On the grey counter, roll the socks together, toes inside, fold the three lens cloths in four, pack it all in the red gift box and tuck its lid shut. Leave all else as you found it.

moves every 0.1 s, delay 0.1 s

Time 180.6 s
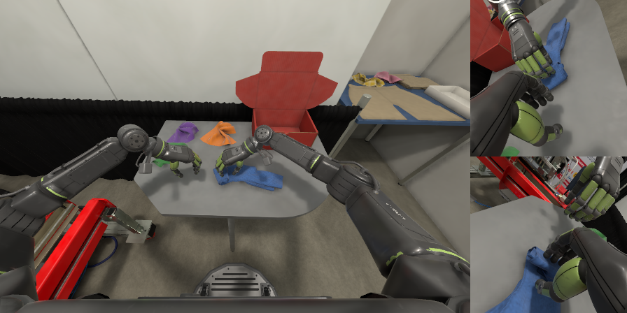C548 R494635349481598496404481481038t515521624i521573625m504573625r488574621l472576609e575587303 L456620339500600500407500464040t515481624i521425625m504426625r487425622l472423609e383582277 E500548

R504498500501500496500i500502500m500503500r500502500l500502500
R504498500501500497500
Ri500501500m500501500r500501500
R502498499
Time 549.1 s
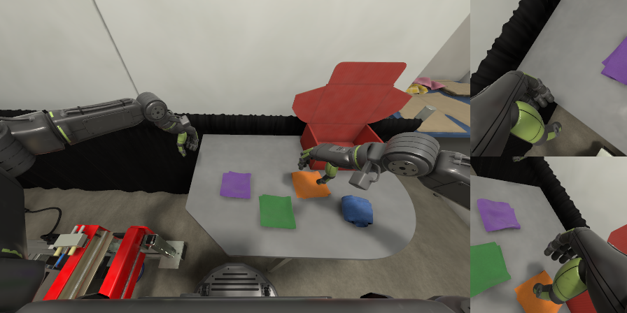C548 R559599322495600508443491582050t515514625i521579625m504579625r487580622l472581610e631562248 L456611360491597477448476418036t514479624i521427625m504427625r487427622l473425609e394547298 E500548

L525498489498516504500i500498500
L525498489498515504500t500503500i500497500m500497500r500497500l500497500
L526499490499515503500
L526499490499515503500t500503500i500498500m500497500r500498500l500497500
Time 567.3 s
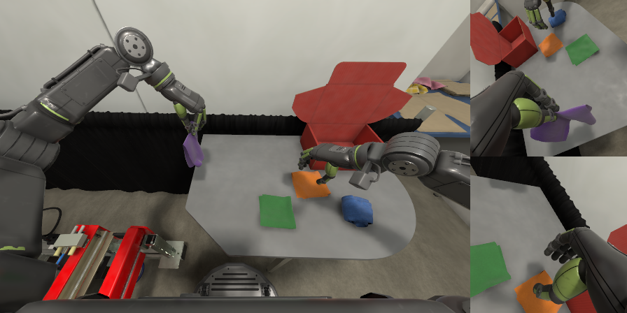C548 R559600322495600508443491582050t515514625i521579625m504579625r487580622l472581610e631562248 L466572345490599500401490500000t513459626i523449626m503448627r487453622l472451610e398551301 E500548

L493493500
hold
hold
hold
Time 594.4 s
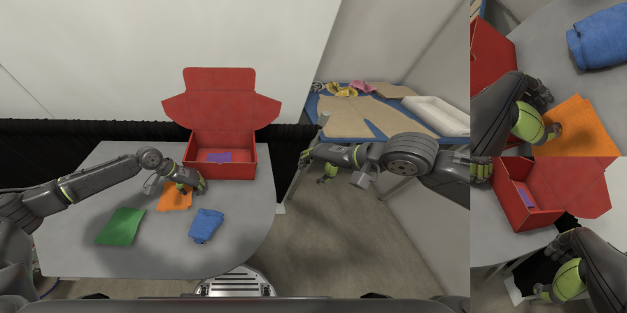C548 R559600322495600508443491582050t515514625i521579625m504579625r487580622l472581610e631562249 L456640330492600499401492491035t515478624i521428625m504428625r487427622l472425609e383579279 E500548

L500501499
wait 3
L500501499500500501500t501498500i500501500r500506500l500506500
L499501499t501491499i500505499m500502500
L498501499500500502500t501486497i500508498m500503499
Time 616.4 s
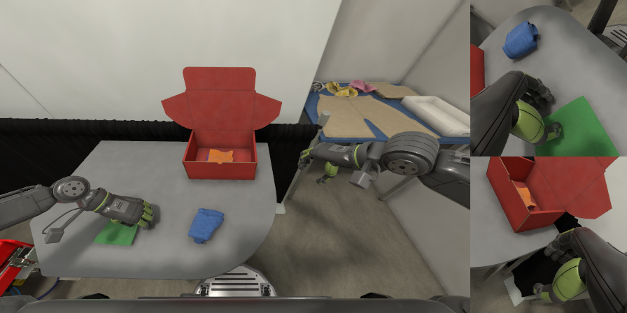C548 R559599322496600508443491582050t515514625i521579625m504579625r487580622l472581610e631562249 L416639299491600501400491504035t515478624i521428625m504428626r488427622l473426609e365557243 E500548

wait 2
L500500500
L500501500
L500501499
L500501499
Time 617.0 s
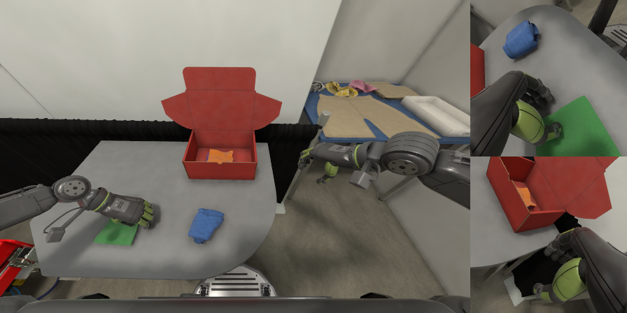C548 R559599322495600508443491582050t515514625i521579625m504579625r487580622l472581610e631562249 L416639299491600501400491504035t515478624i521428625m504428626r488427622l473426609e365557244 E500548

L500501499
L500501500
L500501500
L500501500
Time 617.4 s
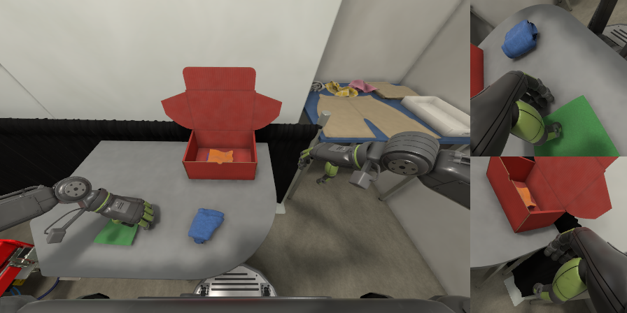C548 R559599322495600508443491582050t515514625i521579625m504579625r487580622l472581610e631562249 L416640299491600501400491504035t515478624i521428625m504428626r488427622l473426609e365557244 E500548

L500502500
hold
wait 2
Lt501497500i500501500m500501500r500506500l500506500
L499501500500500501500t501491498i500504499m500503499
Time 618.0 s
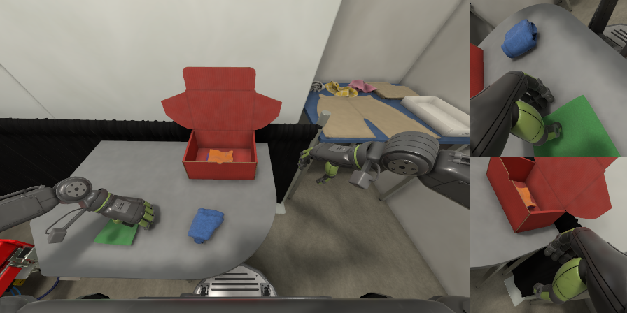C548 R559599322495600508443491582050t515514625i521579625m504579625r487580622l472581610e631562249 L416640299492600500400492504034t515478624i521428625m504428625r488427622l473426609e365558244 E500548

L498501500500500502500t501486497i499507499m500504499
L497501500t501483496i499510498m500505499r500503500l500502500
L497500499500500502500t501490498i500506499l500502500
L498499499500500502500t501491498i500506499m500505499r500503500l500503500
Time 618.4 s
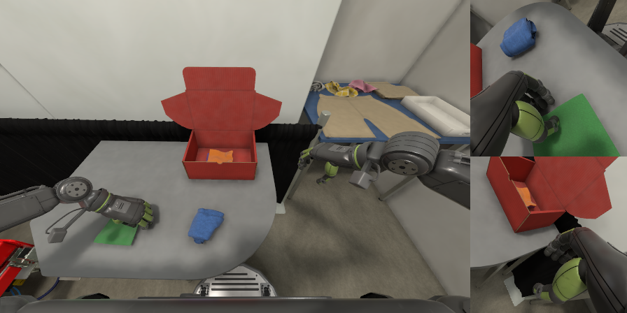C548 R559599322495600508443491582050t515514625i521579625m504579625r487580622l472581610e631562249 L415641299490599500401490504013t516463621i520436624m504433624r488434622l473432609e365558244 E500548

L498499500500501502500t500497500r500504500l500504500
L498499500t500495499i500505500m500504500
L498499500500500502500m500503500r500504500l500504500
L498500500t500494498i500505499m500504500
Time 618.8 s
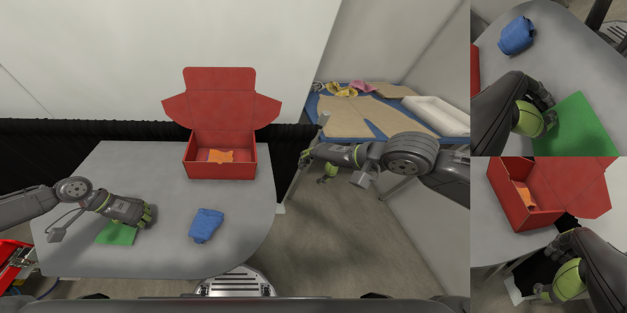C548 R559599322496600508443491582050t515514625i521579625m504579625r487580622l472581610e631562249 L414641299487599500401487505003t516457620i521441623m504437624r488438622l472436609e365558244 E500548

L498500500t501494498i500505498m500504499r500504500l500504500
L498501500500500501500t501494498
L498501499500500502500t501494498i500505499m500503500
L498501499500500502500l500501500
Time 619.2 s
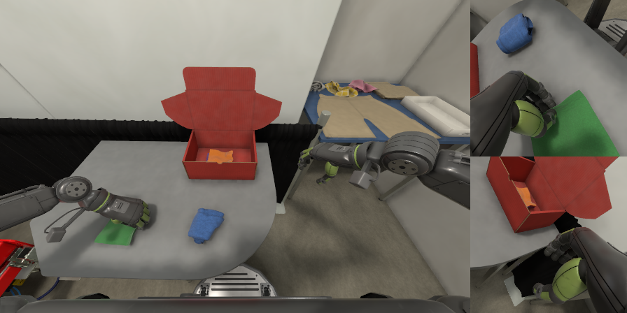C548 R559599322495600508443491582050t515514625i521579625m504579625r487580622l472581610e631562249 L414641299486599500401486505000t516456620i521442623m504440623r488441622l472439609e365558244 E500548

L498500500t500494498i499506499r500501500l500501500
Lt500492497i499507498m500503499r500502500l500502500
Lm500503499l500502500
Li500508498r500502500l500502500
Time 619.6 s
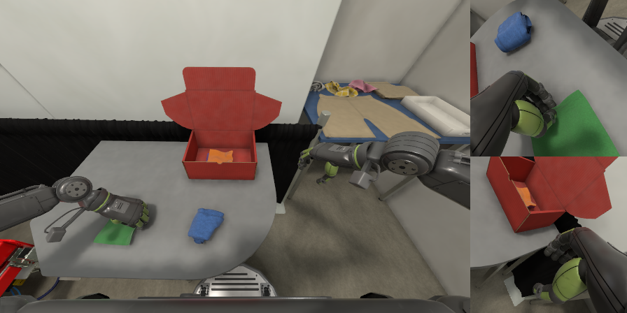C548 R559599322495600508443491582050t515514625i521579625m504579625r487580622l472581610e631562249 L413641299484599500401484505000t516456621i520442624m504442624r488443622l472441609e365558244 E500548

Lm500503499
Lt501491497
Lm500503499r500501500l500501500
Lt501490497m500503499
Li499508497m500504499r500502500l500501500
Lt501490496i499509497
Lt501490496l500501500
L499498499
L498493499501500501500t501489496m501504499
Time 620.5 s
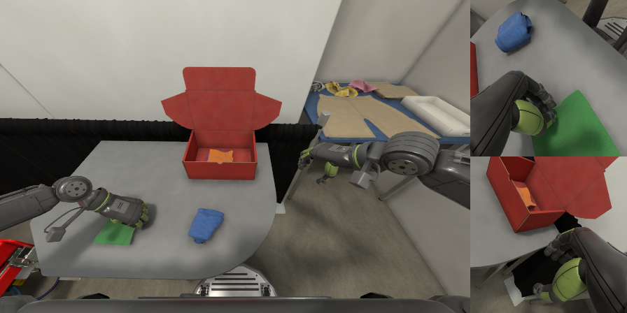C548 R559599322495600508443491582050t515514625i521579625m504579625r487580622l472581610e631562249 L413640299484599500401484505000t516456621i520442625m504443624r488446622l472444609e365557244 E500548

L497485500i500510497
L497477500r500501500l500501500
L495473500500500499500t501489495i500511496m500504498
L492473500t501488495r500502500l500502500
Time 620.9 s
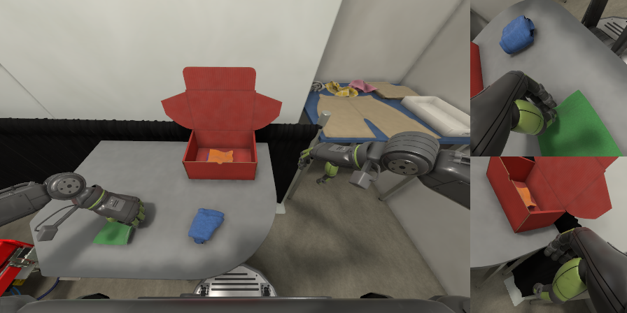C548 R559599322496600508443491582050t515514625i521579625m504579625r487580622l472581610e631562249 L412635299483599501402483505000t516456622i521442625m504444625r488447622l472445609e365555241 E500548

L491474501m500504498
L491474502500499499500i499511496
L491474503
L494474503500499499500
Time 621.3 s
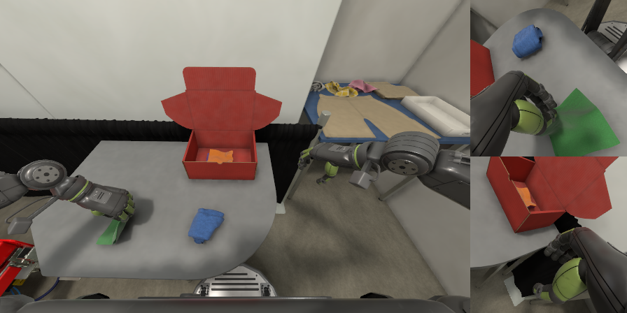C548 R559599322496600508443491582050t515514625i521579625m504579625r487580622l472581610e631562249 L408624299485599502401485504000t516456622i521442625m504445624r488449622l472447609e365551237 E500548

L498474504499499499500
L500473505499499498500
L502474507500499498500
L503473509
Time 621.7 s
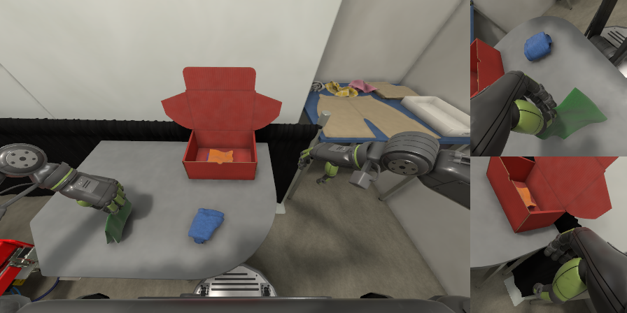C548 R559599322496600508443491582050t515514625i521579625m504579625r487580622l472581610e631562249 L407611301487599501401487503000t516456622i521442625m504445624r488449622l472447609e365549236 E500548

L504474510500499499500
L505476510
L506478510500500499500
L507479510500500499500
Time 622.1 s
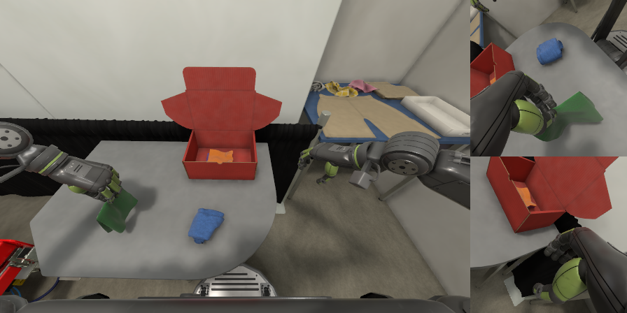C548 R559599322496600508443491582050t515514625i521579625m504579625r487580622l472581610e631562249 L408601305488599501401488501000t516456622i521442625m504445624r488449622l472447609e365551239 E500548

L508480511
L510481511500499500500
L513482511
L515483512
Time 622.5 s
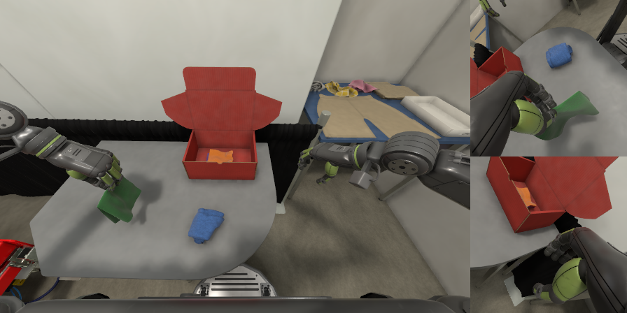C548 R559599322496600508443491582050t515514625i521579625m504579625r487580622l472581610e631562249 L412592310489599501401489501000t516456622i521442625m504445624r488449622l472447609e365555247 E500548

L517483512
L519484513e505503525
L520485513500499500500e507503526
L522486513e508504527
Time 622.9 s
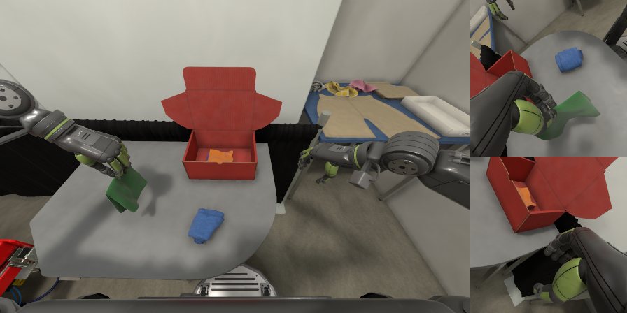C548 R559599322496600508443491582050t515514625i521579625m504579625r487580622l472581610e631562249 L419586315489599501401489501000t516456622i521442625m504445624r488449622l472447609e367557255 E500548

L524487513
L525488514
L523490513
L517493509
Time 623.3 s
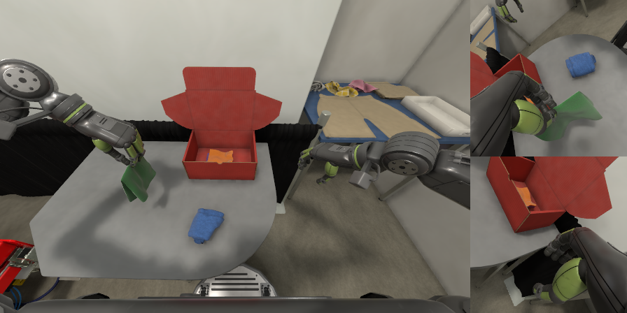C548 R559599322496600508443491582050t515514625i521579625m504579625r487580622l472581610e631562249 L430580322489599500401489500000t516456622i521442625m504445624r488449622l472447609e372559270 E500548

L510496505
L504498501
hold
hold
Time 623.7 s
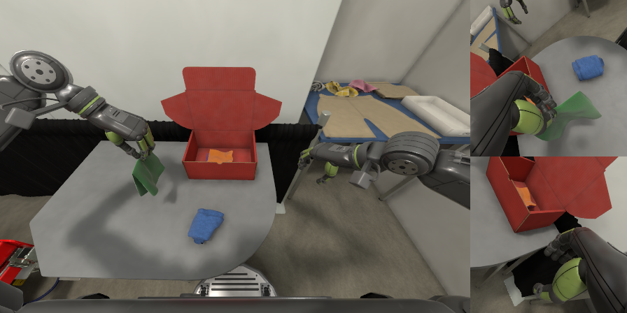C548 R559599322495600508443491582050t515514625i521579625m504579625r487580622l472581610e631562249 L434579324489599500401489500000t516456622i521442625m504445624r488449622l472447609e374559273 E500548

L500499499
hold
hold
L500499498
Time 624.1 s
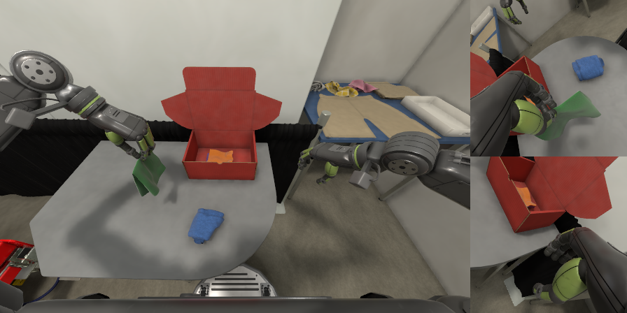C548 R559599322495600508443491582050t515514625i521579625m504579625r487580622l472581610e631562249 L434579324489599501401489500000t516456622i521442625m504445624r488449622l472447609e374559273 E500548

hold
hold
hold
hold
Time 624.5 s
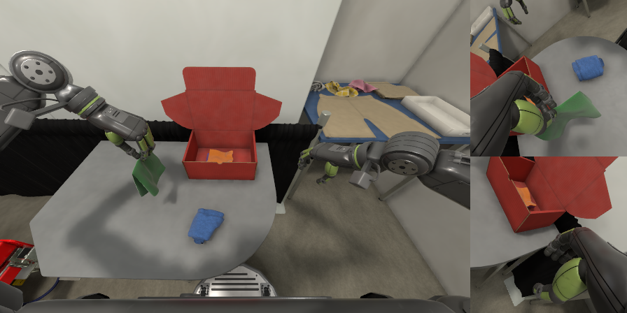C548 R559599322495600508443491582050t515514625i521579625m504579625r487580622l472581610e631562249 L434579324489599501401489500000t516456622i521442625m504445624r488449622l472447609e374559273 E500548

hold
hold
hold
hold
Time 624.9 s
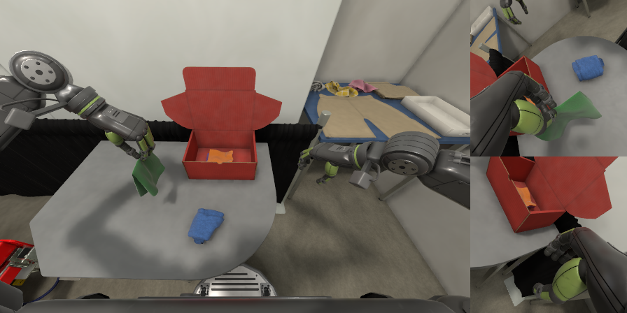C548 R559599322495600508443491582050t515514625i521579625m504579625r487580622l472581610e631562249 L434579324489599501401489500000t516456622i521442625m504445624r488449622l472447609e374559273 E500548

hold
L505496503
L511492508
L517489513
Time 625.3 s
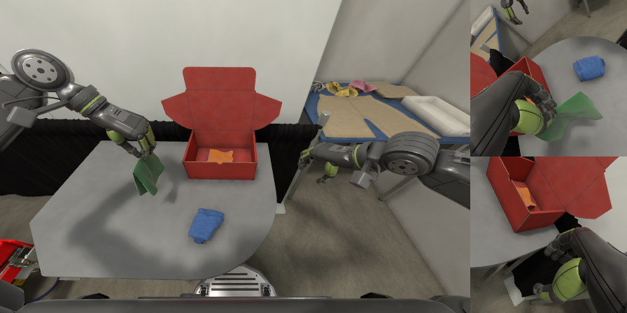C548 R559599322496600508443491582050t515514625i521579625m504579625r487580622l472581610e631562249 L435578325489599501401489500000t516456622i521442625m504445624r488449622l472447609e374559274 E500548

L520488517
L520488519
L520489520
L520492520499499499500
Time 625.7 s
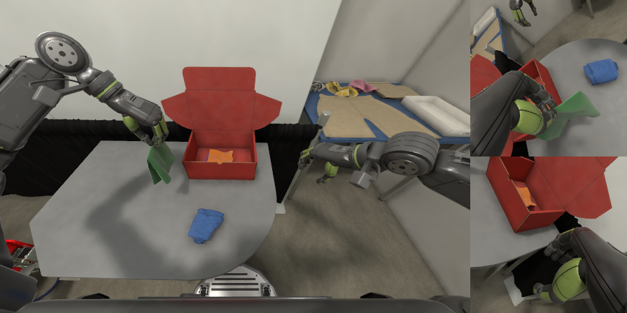C548 R559599322496600508443491582050t515514625i521579625m504579625r487580622l472581610e631562249 L444573334489599500401489500000t516456622i521442625m504445624r488449622l472447609e383557287 E500548

L519494520
L518495521500500500500
L518495522501501500500
L518497523501501500500
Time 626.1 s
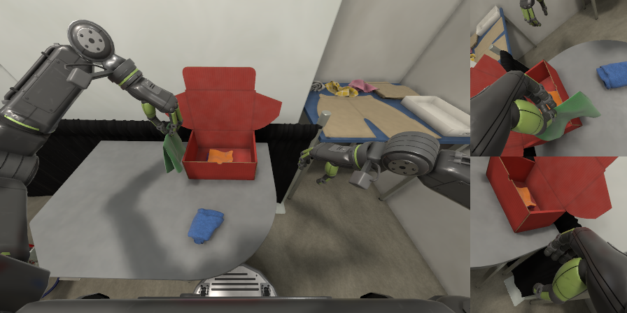C548 R559599322495600508443491582050t515514625i521579625m504579625r487580622l472581610e631562249 L452571342489599499401489500000t516456622i521442625m504445624r488449622l472447609e390556294 E500548

L517498524
L517498525501501500500
L515498525e523491516
L515500526501501500500
